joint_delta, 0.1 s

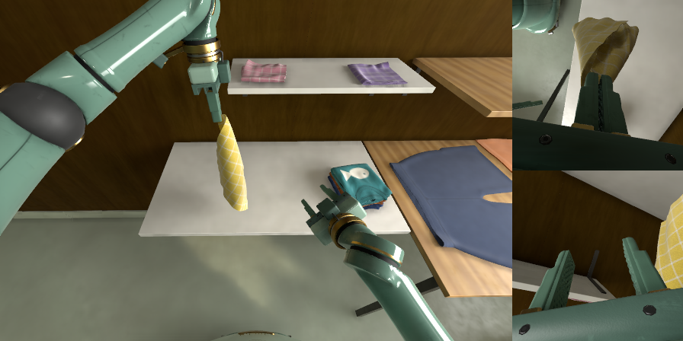R joints -7 21 -24 136 9 -66 10, 425 -153 1007, 88 19 -43, -41 77 -50, 51. L joints 91 14 -65 65 141 -144 19, 541 93 1174, -9 -7 -99, 100 2 -9, 2. Torso joints 408. Base. Head 0 48. Camera 122 0 1444, 67 0 -74, 0 -100 0

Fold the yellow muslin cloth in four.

L504505489505491526543498 B500500500
